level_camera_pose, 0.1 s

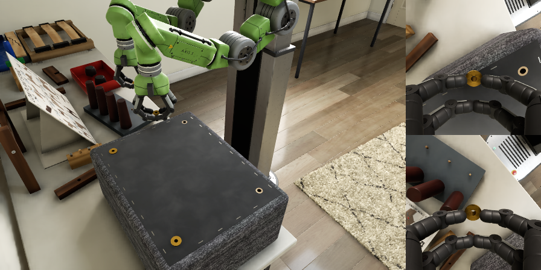R -247 544 932, 0 100 1, 99 0 -14, 15, tips 18 -16 131, 18 16 131, -18 6 130, -18 -7 130. L -139 520 710, 0 100 1, 100 0 6, 15, tips 18 16 131, 18 -16 130, -18 -6 129, -18 6 130. Base. Camera 744, 0 64 77, 100 0 0
R438636483500600501599500486015t500500500i500500500m500500500r500500500 L465630428500600501600500506015t500500500i500500500m500500500r500500500 B500500500

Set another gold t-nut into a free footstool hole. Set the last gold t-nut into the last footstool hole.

R445635475500600501600500494001t500504498i500494497m500496497r500504497 L474629416500600500598500518001t500496497i500506497m500504497r500496497
